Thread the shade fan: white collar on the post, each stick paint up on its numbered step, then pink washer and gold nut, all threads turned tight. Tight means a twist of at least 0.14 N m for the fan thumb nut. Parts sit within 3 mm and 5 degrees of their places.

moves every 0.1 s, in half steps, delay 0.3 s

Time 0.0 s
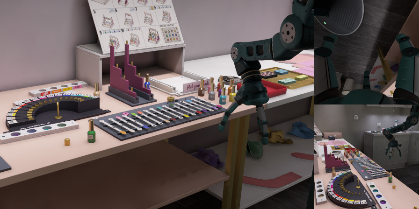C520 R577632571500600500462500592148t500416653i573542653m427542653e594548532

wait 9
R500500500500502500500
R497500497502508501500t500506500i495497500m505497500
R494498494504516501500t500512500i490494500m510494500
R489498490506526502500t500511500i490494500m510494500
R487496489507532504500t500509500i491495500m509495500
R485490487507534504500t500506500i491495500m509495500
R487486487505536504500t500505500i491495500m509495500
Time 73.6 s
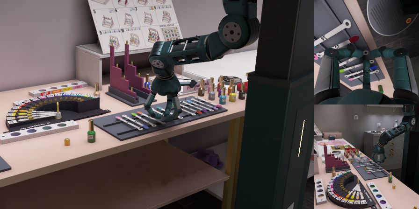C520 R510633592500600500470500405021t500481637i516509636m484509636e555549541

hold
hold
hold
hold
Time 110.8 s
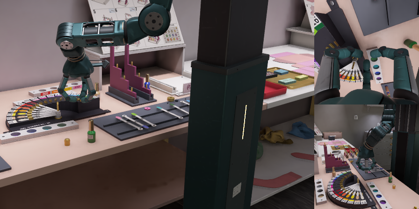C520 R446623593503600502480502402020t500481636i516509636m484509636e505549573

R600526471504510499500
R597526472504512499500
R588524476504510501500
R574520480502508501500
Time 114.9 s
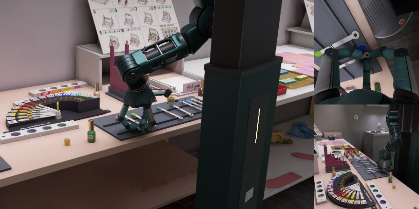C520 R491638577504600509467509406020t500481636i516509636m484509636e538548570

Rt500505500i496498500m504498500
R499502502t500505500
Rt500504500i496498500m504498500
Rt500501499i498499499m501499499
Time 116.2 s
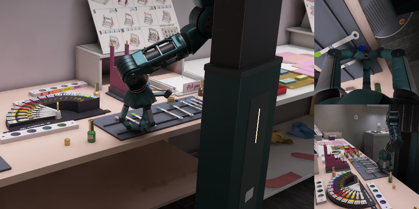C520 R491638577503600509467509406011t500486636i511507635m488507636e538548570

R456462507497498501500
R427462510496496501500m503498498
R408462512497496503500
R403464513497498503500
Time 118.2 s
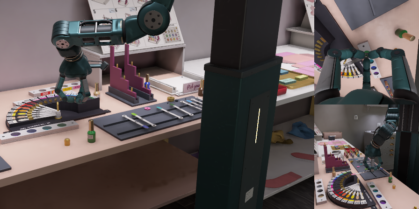C520 R440619585500600500472500404010t500486636i511507636m488507636e499547566

B549500500
B549500500
B540500500
B524500500
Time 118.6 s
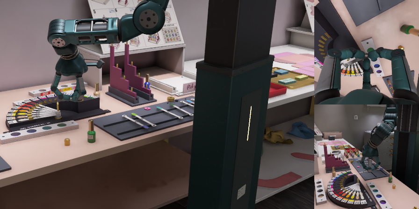C520 R434618589499600501472501404010t500486636i511506636m488507636e493547572

hold
hold
hold
Ri498498498m504496496
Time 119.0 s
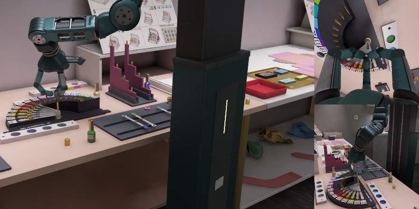C520 R418620602500600500472500404010t500486636i511506636m488507636e479547583

Ri498498498m504496496
Ri498498498m504496496
Ri498498499m504496497
Ri498498499m504496497
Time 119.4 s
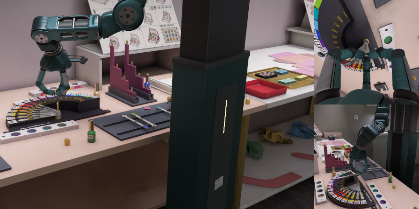C520 R421619600499600501472500404010t500486636i511507636m488507636e480547582

Ri498498499m504496497
Ri498498498m504496497
Ri498498498m504496497
Ri498498498m504496497
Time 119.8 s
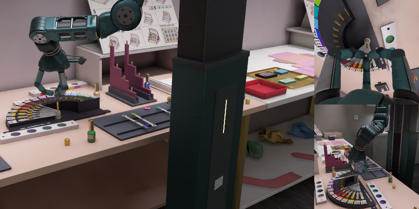C520 R420619600500600500472500404010t500486636i511507636m488507636e480547582

Ri498498499m504496497
Ri498498499m504496497
Ri498498499m504496497
Ri498498498m504496497
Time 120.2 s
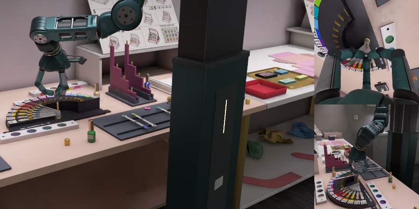C520 R420619600500600500472500404010t500486636i511507636m488507636e480547582

Ri498498498m504496497
Ri498498498m504496497
Ri498498499m504496497
Ri498498499m504496497
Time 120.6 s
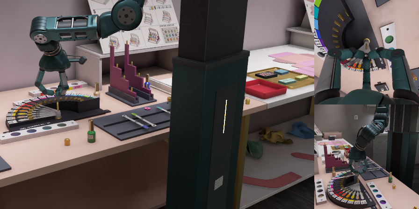C520 R420619600499600501472500404010t500486636i511506636m488507636e480547582

R503508499i498498499m504496497
R504516499498502499500i498498498m504496497
R506520502499504497500i498498498m504496497
R506520502499504497500i498498498m504496497
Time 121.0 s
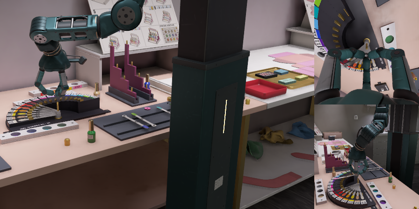C520 R420619600500600501472500404010t500486636i511506636m488507636e480547582

R504520501i498498498m504496497
R500518500i498498499m504496497
R500514500i498498499m504496497
R501516498i498498499m504496497
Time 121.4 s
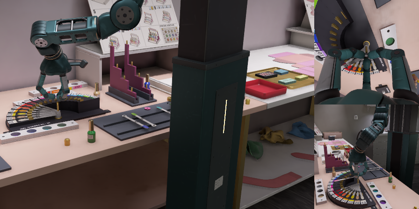C520 R421623600501600500470500405010t500486636i511506636m488507636e479547582

R501520498i498498498m504496497
R500524500i498498498m504496497
R500524500i498498498m503496497
R500524500i499498498m503496497
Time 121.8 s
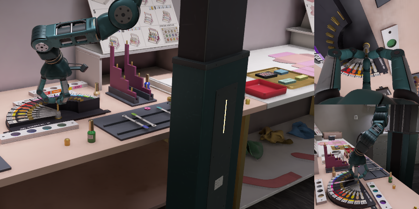C520 R421627600501600500470500405010t500486637i511506636m488507636e477546582

R500518500i499498499m503496497
R500510500i499498499m503497498
Rt500501499i499499500m501499499
R500502500t500499500i501500500m499500500
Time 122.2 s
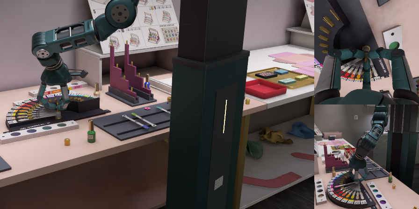C520 R421632600501600499470500405010t500486636i511507636m488507636e475545583

Ri501501500m499501500
Rt500497500i502501500m498501500
Rt500496500i504502500m497502500
Rm497502501
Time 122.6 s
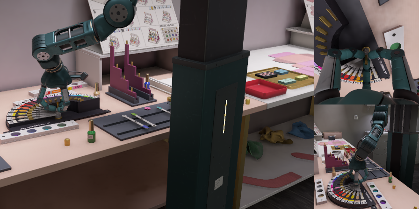C520 R421633600501600500470500405011t500486636i511507636m488507636e474545583

hold
hold
hold
R500480500
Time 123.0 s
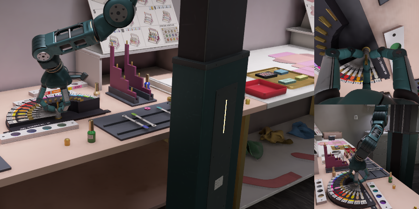C520 R421633600501600500470500405018t500482636i514508636m485508636e474545583

R502460501
R511446506500502500500i501500500
R524444512500506500500
R553458525500514500500
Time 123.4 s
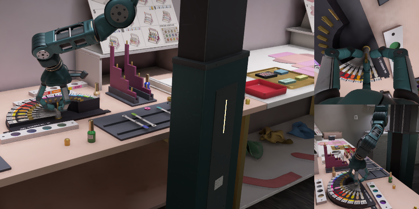C520 R421629600501600500470500405019t500482636i515509636m484509636e477546582

R580478538500522500500
R599494546500526500500
R600502549500528500500
R600508549500528500500
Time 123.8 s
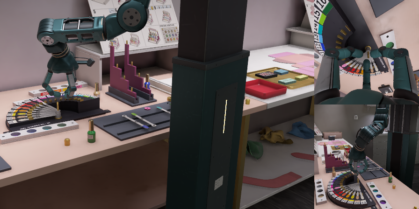C520 R429621604500600500463500407020t500482636i516509636m484509636e484548583

R597510546500528500500
R597510546500526500500
R596510548502526501500
R598510548502526501500
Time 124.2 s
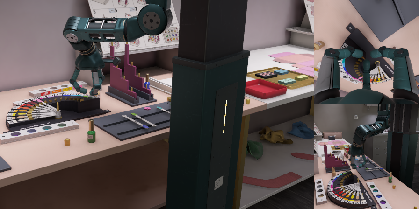C520 R449621614499600499446499416020t500482636i516509636m484509636e500550582

R599508546501528498500
R599508546501528498500
R596510548503526499500
R598510548502526501500
